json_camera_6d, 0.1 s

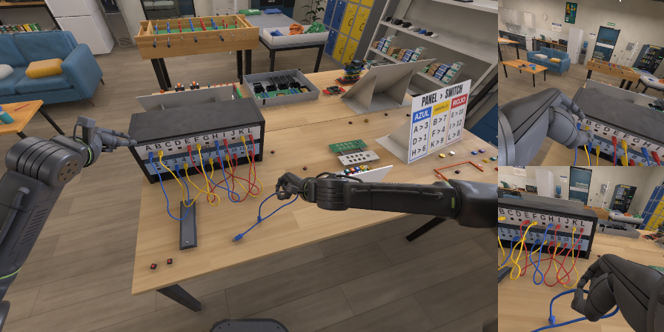R 87 83 618, -53 56 64, 1 -75 67, 0, tips 14 30 91, 16 43 92, 6 37 53, -9 36 47, -18 35 43. L -319 -71 520, 51 -4 86, 76 48 -43, 12, tips 13 -22 104, 13 -57 105, 6 -37 62, -8 -34 55, -18 -33 50. Base. Head 0 48. Camera 690, 0 -67 -75
{"right": {"position": [0.087, 0.083, 0.618], "rotation": [-0.850, -0.360, -0.385, 0.014, -0.746, 0.666], "gripper": 0.000, "thumb": [0.014, 0.030, 0.091], "index": [0.016, 0.043, 0.092], "middle": [0.006, 0.037, 0.053], "ring": [-0.009, 0.036, 0.047], "little": [-0.018, 0.035, 0.043]}, "left": {"position": [-0.319, -0.071, 0.520], "rotation": [0.396, -0.877, -0.273, 0.764, 0.480, -0.431], "gripper": 0.012, "thumb": [0.013, -0.022, 0.104], "index": [0.013, -0.057, 0.105], "middle": [0.006, -0.037, 0.062], "ring": [-0.008, -0.034, 0.055], "little": [-0.018, -0.033, 0.050]}, "base": [0.000, 0.000, 0.000], "head": [-0.001, 0.839]}

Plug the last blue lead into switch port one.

{"right": {"position": [0.114, 0.101, 0.647], "rotation": [-0.872, -0.335, -0.356, 0.014, -0.746, 0.666], "gripper": 0.000, "thumb": [0.015, 0.038, 0.087], "index": [0.018, 0.035, 0.087], "middle": [0.006, 0.037, 0.053], "ring": [-0.009, 0.036, 0.047], "little": [-0.018, 0.035, 0.044]}, "left": {"position": [-0.319, -0.071, 0.520], "rotation": [0.397, -0.876, -0.273, 0.764, 0.480, -0.431], "gripper": 0.012, "thumb": [0.013, -0.022, 0.104], "index": [0.013, -0.057, 0.105], "middle": [0.006, -0.037, 0.062], "ring": [-0.008, -0.034, 0.055], "little": [-0.018, -0.033, 0.050]}, "base": [0.000, 0.000, 0.000], "head": [-0.001, 0.839]}
